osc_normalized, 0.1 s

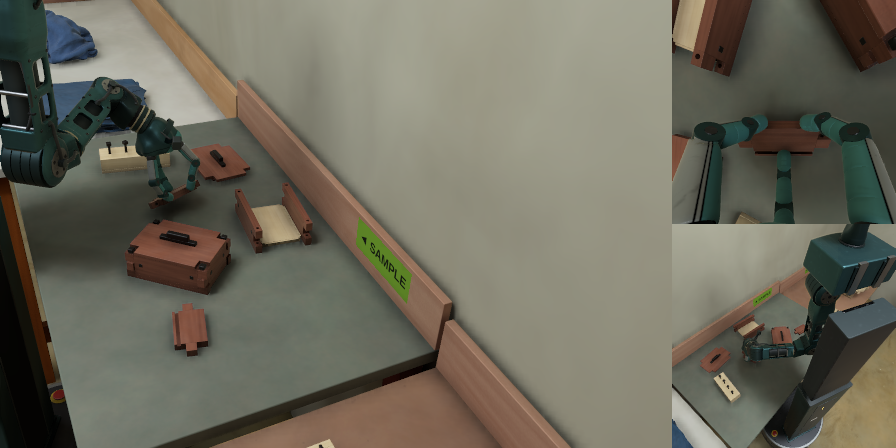R 263 214 55, 29 -14 -95, -95 -19 -26, 48, tips 0 -31 152, 26 15 151, -32 18 153. Base. Camera 513 -1072 860, 7 82 -56, 100 -4 7

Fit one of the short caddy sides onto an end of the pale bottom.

[-0.011, -0.013, 0.014, -0.159, -0.141, 0.057, 0.54, 0.000, 0.000, 0.000, 0.000, 0.000, 0.000, 0.000, 0.000, 0.000, 0.000, 0.000, 0.000]
